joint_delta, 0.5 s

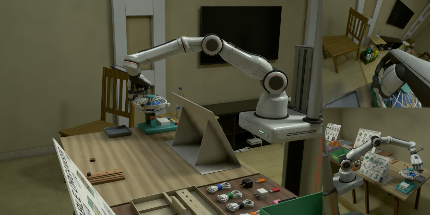R joints 24 53 55 -71 93 94, 670 -454 171, 12 -19 -97, -64 -76 7, 1, tips 24 50 155, 27 80 157, 10 64 89, -14 61 79, -31 59 72. Torso joints 584. Base. Camera 1097 1403 631, -29 -92 -26, -95 31 -1

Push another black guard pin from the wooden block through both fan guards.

R500506501502495504499t503523488i503479488m500500499r500500500l501500500 B500500500
